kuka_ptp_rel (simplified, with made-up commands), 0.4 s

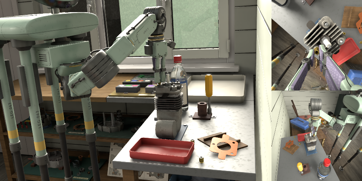R joints 28 107 -56 117 122 -110 -147, 509 199 235, 0 0 -100, 92 -38 0, 12. Torso joints 615. Base. Camera 1313 -813 536, -65 71 -26, 75 66 -8

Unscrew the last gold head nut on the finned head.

PTP_REL {A1 0.82, A2 1.43, A3 -0.69, A4 0.05, A5 0.79, A6 1.36, A7 7.31}
GRIP(27.2)
